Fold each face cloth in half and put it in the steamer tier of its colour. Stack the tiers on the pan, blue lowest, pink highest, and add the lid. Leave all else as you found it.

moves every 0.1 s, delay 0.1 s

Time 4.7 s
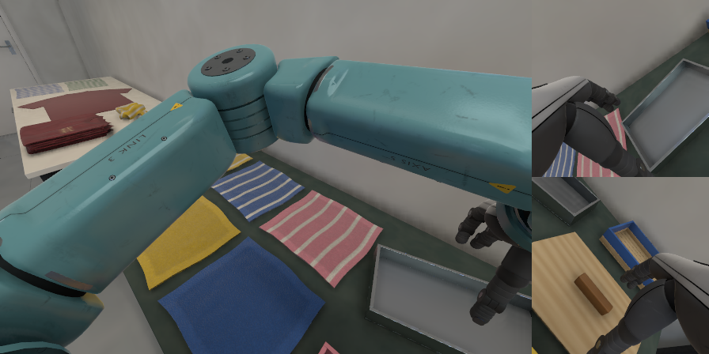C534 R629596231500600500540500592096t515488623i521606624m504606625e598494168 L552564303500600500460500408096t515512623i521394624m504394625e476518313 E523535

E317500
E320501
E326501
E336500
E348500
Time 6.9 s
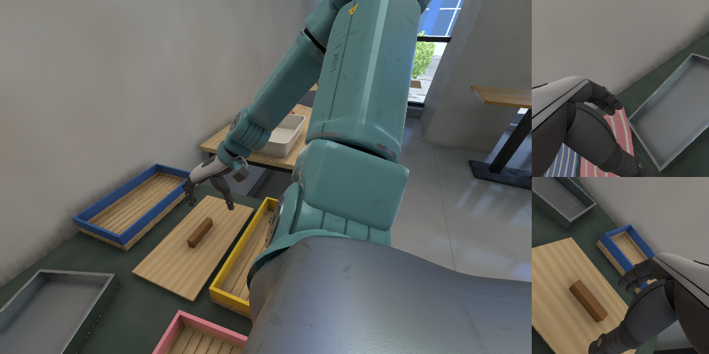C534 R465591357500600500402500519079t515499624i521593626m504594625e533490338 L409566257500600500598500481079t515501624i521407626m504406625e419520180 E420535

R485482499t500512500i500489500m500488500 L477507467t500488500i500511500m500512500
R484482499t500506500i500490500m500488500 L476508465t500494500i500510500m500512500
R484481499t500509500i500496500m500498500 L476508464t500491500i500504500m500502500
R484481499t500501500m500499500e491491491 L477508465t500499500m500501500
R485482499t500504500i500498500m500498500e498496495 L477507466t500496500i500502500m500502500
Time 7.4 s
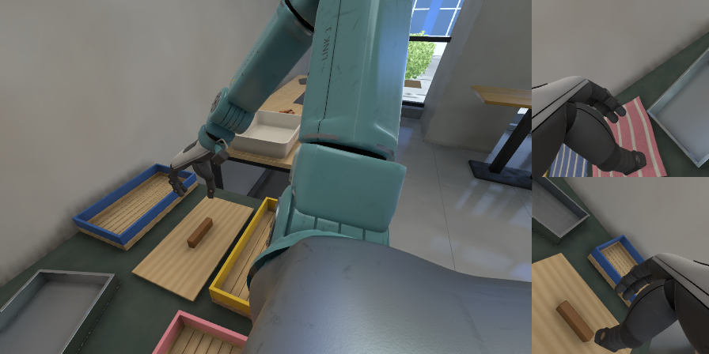C534 R456581357500600500402500519055t515512624i521581626m504583625e526483333 L396570239500600500598500481055t515488624i521419626m504417625e417524160 E420535

R486483500t500507499i500493499m500495499e501499498 L479507468t500494499i500506499m500505499
R487484500t500501500i500498500m500498500e502500499 L480506471t501483498i500513499m500508499
R488486500t500506500i500496500m500498500e501500499 L483506475t500498500i500502500m500501500
R491489499t500498500i500502500m500500501e501500500 L486505479t500504501i500496501
R495494500 L492503488
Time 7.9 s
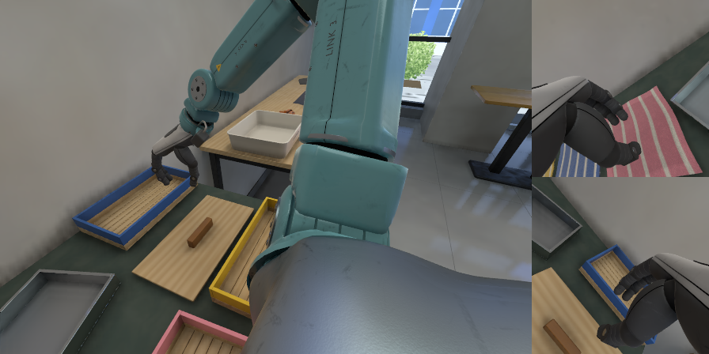C534 R450574356500600500402500519046t515517624i521577625m504579625e527483332 L386573224500600500598500481043t516481624i521424625m504422625e420528146 E420535

R498498500
hold
hold
hold
R499500499500500501500
R497500499499500502500
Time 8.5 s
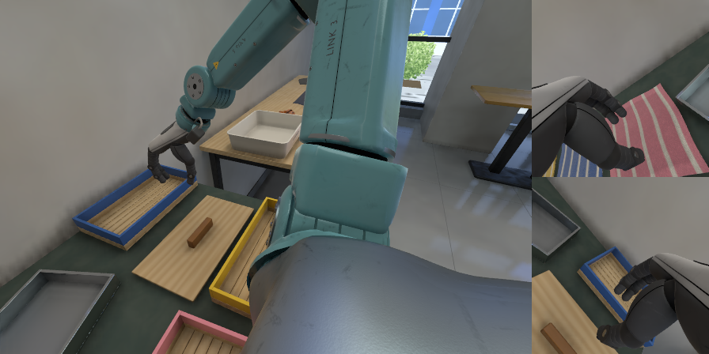C534 R449573356500600500402500519050t515514624i521579625m504579626e526483332 L385573223500600500598500481050t515486625i521421626m504421625e420529146 E420535

R493500498498499504500
R489499496497499507500
R485499495496499509500
R482498494495498511500
R478496493495498513500
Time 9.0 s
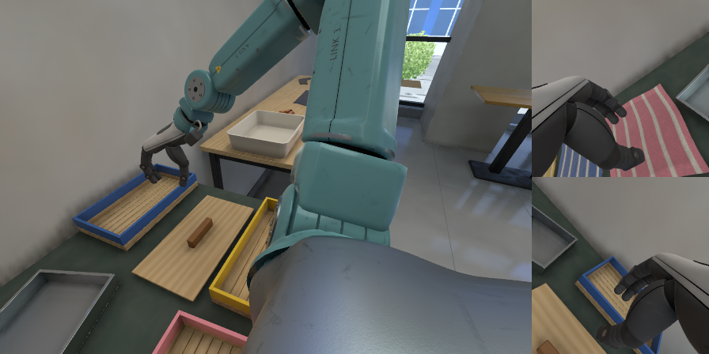C534 R444573355491599496402491518050t515514624i521579625m504579626e529487336 L385573223500600500598500481050t515486625i521421626m504421625e420528146 E420535

R475495492494499515500
R473493491493500517500
R471491490492500518500
R470490490492501518500
R468488489492501518500e499542524
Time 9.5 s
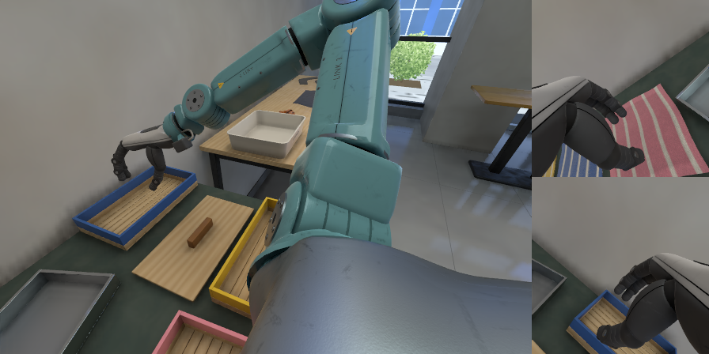C534 R428569349461590483409464519050t515514624i521579625m504579626e533505350 L385573223500600500598500481050t515486625i521421626m504421625e420529146 E420535

R467487486491502517500e496547524
R467487484491502516500
R467486482490502515500e486552520
R467485479490502513500e481555517
R468485475490501511500e473552512
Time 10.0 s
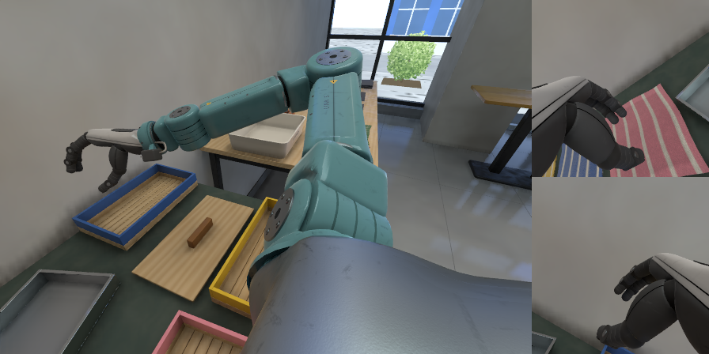C534 R409561341436571471424443530050t515514624i521579625m504579626e527531361 L385573223500600500598500481050t515486625i521421626m504421625e420528146 E420535

R469485469490499509500e468550508
R469486466489498506500e461548503
R470489464490498503500
R470498463492500497500
R471511463494502489500
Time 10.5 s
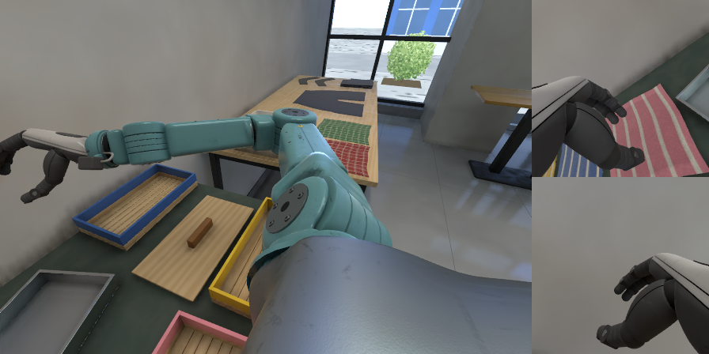C534 R393554324429558459429442540050t515514624i521579625m504579626e507555363 L385573223500600500598500481050t515486625i521421626m504421625e420528146 E420535

R474519460496501483500
R481524454500499480500
R488523449505496478500
R496520446509494478500
R504516447512492479500
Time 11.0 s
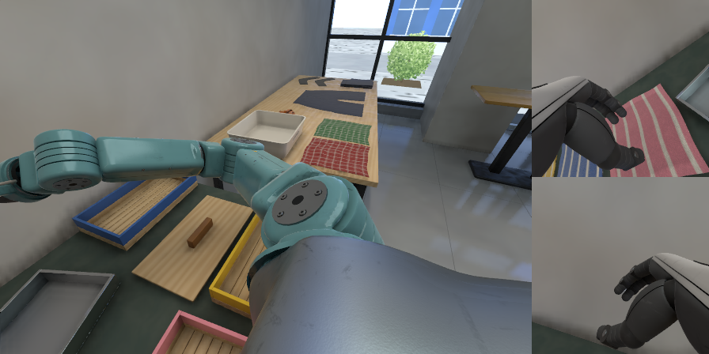C534 R383565300453578458413469538050t515514624i521579625m504579626e478562352 L385573223500600500598500481050t515486625i521421626m504421625e420528146 E420535

R510513452514491481500
R513510461516492483500e463483476
R515509471516494485500e469481478
R515507480516496487500e475482480
R513505488515498489500e480484482
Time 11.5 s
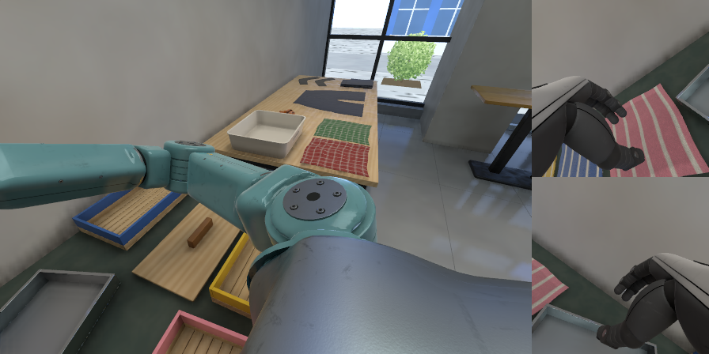C534 R390572279486596477403491521050t515514624i521579625m504579626e459554340 L386573223500600500598500481050t515486625i521421626m504421625e420528146 E420535

R511502493514499492500e485485485
R509501497512500494500e489488488 L500500500
R507501499509500495500e492491491
R504501500506500497500e495494495
R502500500503500499500
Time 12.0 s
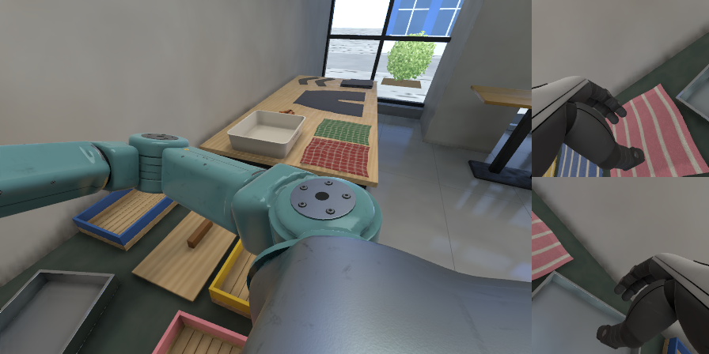C534 R395573277499600497402499519050t515514624i521579625m504579626e454550335 L385573223500600500598500481050t515486625i521421626m504421625e420529146 E420535

hold
hold
hold
hold
E510503
E533508
